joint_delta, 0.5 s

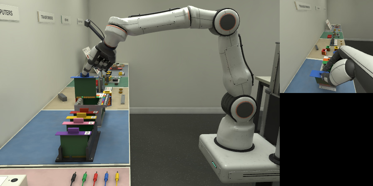R joints 3 10 90 -68 69 108, 722 -178 289, 59 -8 -81, -15 -99 -1, 0, tips 21 53 177, 23 78 178, 9 64 89, -14 61 80, -31 59 72. Torso joints 373. Camera 566 961 492, -8 -96 -26, -100 8 2

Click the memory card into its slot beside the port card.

R627526478569386439501t501516495i502485495m500500500r499500500l501499500
